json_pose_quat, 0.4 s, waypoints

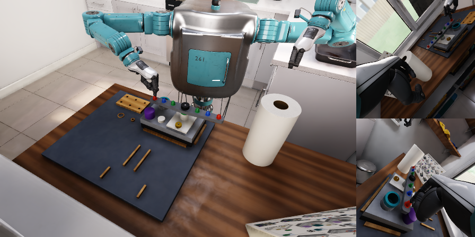R 414 -206 157, 12 21 -97, 50 83 25, 0, tips 21 44 80, 17 48 125, 6 44 74. L 330 298 280, 0 0 -100, -87 50 0, 12, tips 17 -27 106, 18 -66 108, 7 -43 74. Base. Camera 1066 -28 650, -72 -9 -68, -14 99 2
{"right": {"position": [0.414, -0.206, 0.157], "rotation": [0.032, 0.264, 0.957, 0.120], "gripper": 0.000, "thumb": [0.021, 0.044, 0.080], "index": [0.017, 0.048, 0.125], "middle": [0.006, 0.044, 0.074]}, "left": {"position": [0.330, 0.298, 0.280], "rotation": [0.002, 0.501, -0.866, -0.002], "gripper": 0.012, "thumb": [0.017, -0.027, 0.106], "index": [0.018, -0.066, 0.108], "middle": [0.007, -0.043, 0.074]}, "base": [0.000, 0.000, 0.000]}

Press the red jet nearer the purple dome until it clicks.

{"right": {"position": [0.414, -0.205, 0.142], "rotation": [0.032, 0.263, 0.957, 0.119], "index": [0.017, 0.047, 0.125], "middle": [0.006, 0.043, 0.074]}, "left": {"gripper": 0.013, "thumb": [0.017, -0.027, 0.107], "middle": [0.007, -0.044, 0.074]}}
